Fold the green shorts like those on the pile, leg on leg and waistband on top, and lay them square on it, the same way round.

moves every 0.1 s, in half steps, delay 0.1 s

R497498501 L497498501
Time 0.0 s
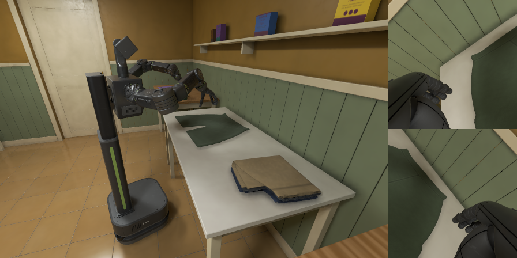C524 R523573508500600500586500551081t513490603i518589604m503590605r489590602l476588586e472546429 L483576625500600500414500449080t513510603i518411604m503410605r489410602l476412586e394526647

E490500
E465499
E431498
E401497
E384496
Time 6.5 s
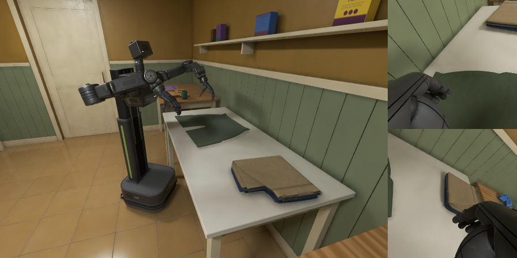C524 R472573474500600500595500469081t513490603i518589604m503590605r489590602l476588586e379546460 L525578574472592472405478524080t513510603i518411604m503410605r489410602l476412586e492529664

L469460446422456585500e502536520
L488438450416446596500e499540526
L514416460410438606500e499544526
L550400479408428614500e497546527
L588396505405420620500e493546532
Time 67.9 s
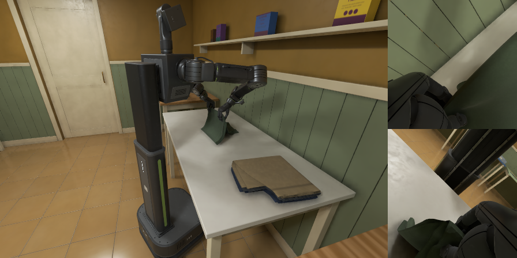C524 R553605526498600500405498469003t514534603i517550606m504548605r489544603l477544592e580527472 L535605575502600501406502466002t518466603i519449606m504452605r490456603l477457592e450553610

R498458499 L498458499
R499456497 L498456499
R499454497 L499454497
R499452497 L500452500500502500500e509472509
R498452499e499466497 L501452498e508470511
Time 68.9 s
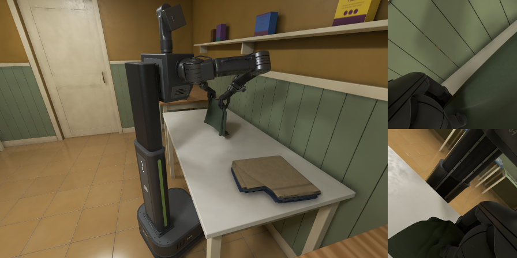C524 R553585526498600500405498469003t514534603i517550606m504548605r489544603l477544592e581511469 L536585575502600501405502467002t518466603i519449606m504452605r490456603l477457592e453539614

R502460496500506500500 L511458501501506498500e511458506
R505460496500508500500 L515460501501508498500e514456503
R505460496500510500500 L521460500501508498500e514460503
R506462497500510500500 L525462500501510498500e516472500
R509466496501512498500 L530464500500512496500e514480499
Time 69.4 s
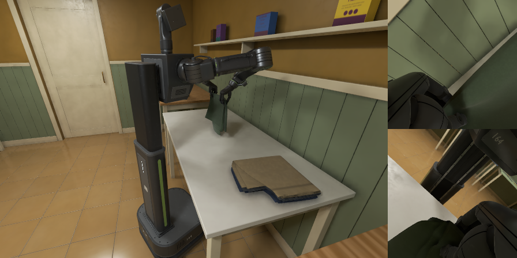C524 R554575526498600500404498474003t514533603i517550606m504548605r489544603l477544592e580507466 L539576576502600501404503472002t518466603i519449606m504452605r490456603l477457592e456529615

R510468494501514498500 L533468502500514496500
R510470494501516498500 L536470501500516496500
R510474494498516499500 L538472500500516496500
R511476497498516499500 L543476501500518496500
R514478496501520498500 L546478502500518496500
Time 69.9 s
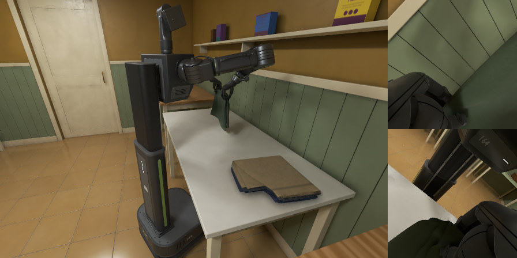C524 R557568525499600500401499486003t514533603i517550606m504548605r489544603l477544592e580504460 L549568576505600501401505484002t518465603i519449606m504452605r490457603l477457592e461525614

R515480497501522498500 L552480501501522494500
R515482497501524498500e497490480 L557480499501522494500r500502500
R515482497499524497500 L560482498501524494500
R515484497499524497500 L560484498499524493500
R517486498499524497500 L560486498499524493500
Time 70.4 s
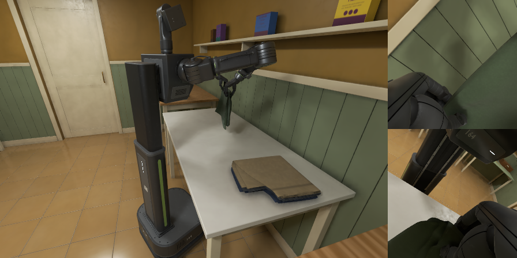C524 R560565524501600500400501501003t514533603i517550606m504548605r489544603l477544592e579503456 L560565576508600500400508499002t518465603i519449606m504453605r490457603l477457592e467524612

R516490500501524498500 L556488497499524493500
R515492501501524498500 L554492497499522493500e538500480
R512492502501522498500 L550494495499522493500e539502478
R512492502499520497500 L548494496499520493500e537506477
R512494502499520497500m500489495e500504491 L546494495499518493500e538508475
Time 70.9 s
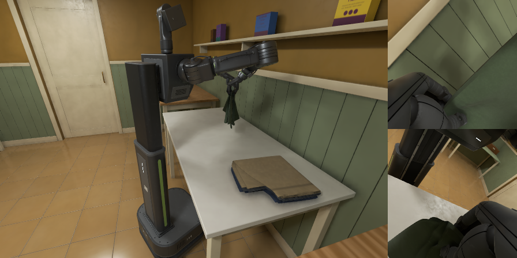C524 R565563525502600500402502520003t514533603i517550606m504548605r489544603l477544592e579502451 L574563576513599497402513518002t519465603i519449606m504453605r490458603l477457592e475524608

R512496502499520497500 L543494496498518495500
R511496504501518498500 L541494495498518495500
R511496504501516498500i499477490l500499500 L541496495498518495500
R510496503501516498500 L540496494498516495500
R510496503499516497500 L538496493498516495500
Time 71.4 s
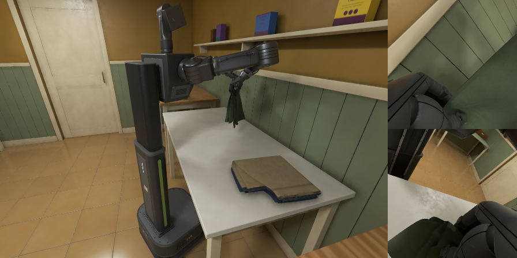C524 R568562525503600499406503534003t513533603i517550606m502548605r489544603l477543592e579503449 L585562575516599494407517532002t519465603i519449606m504453605r490458603l477457592e484526602

R509496505499516497500i499477489r500496499 L533496493500514496500
R509496505499516497500t505532481 L531496494500514496500
R509496505501514498500 L530496496499514497500
R507496504501512498500 L527498496499512497500
R504498502500508500500 L516498495499508497500
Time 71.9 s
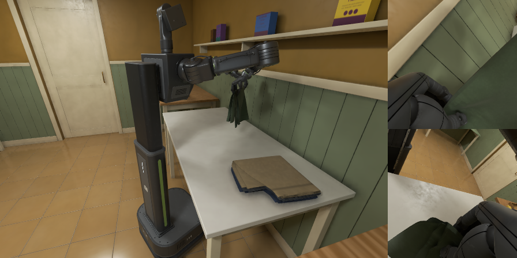C524 R571562526504600498411505545003t513533603i518549606m502547605r489544604l477543592e579503448 L594562573517598491412519543002t519465603i519449606m504453605r490458603l477457592e492528594

R499498502
hold
L495496502
hold
hold
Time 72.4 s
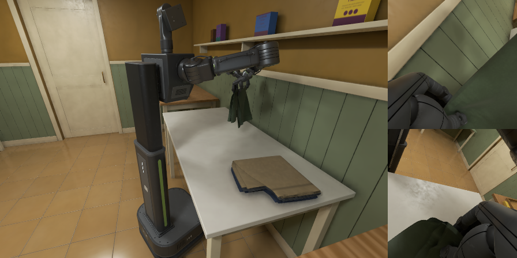C524 R572562527504600498412505548003t513533603i518549606m502547605r489543604l477543592e579503448 L596562573518598490413520546002t519465603i519449606m504453605r490458603l477457592e495528591

hold
hold
hold
hold
hold
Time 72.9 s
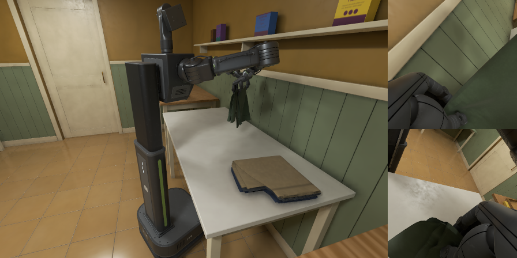C524 R572562527504600498412504548003t513533603i518549606m502547605r489543604l477543592e579503448 L597562573518598491413520546002t519465603i519449606m504453605r490458603l477457592e495528591

hold
hold
hold
hold
hold
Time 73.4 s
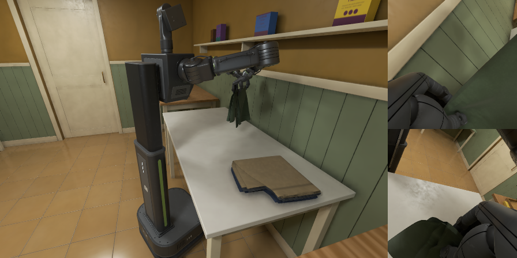C524 R572562527504600498412505548003t513533603i518549606m502547605r489543604l477543592e579503448 L597562573518598491413520546002t519465603i519449606m504453605r490458603l477457592e495528591

hold
hold
hold
hold
hold
